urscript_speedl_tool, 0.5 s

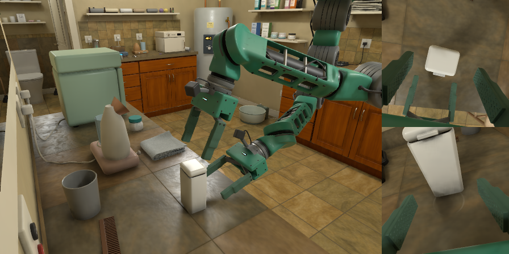R 59 413 557, -82 36 -45, -48 1 88, 91. L 10 285 534, -35 92 -19, -46 1 89, 91. Base. Camera 459, 0 40 91, 100 1 0

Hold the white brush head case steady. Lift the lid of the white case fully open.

speedl(in_tool([0.002, -0.001, 0.013, 0.01, 0.03, -0.01]), a=5) # right
rq_move(32) # right
speedl(in_tool([0.001, -0.001, 0.004, 0.00, 0.00, -0.02]), a=5) # left
rq_move(32) # left
set_base([0.000, 0.000, 0.000])
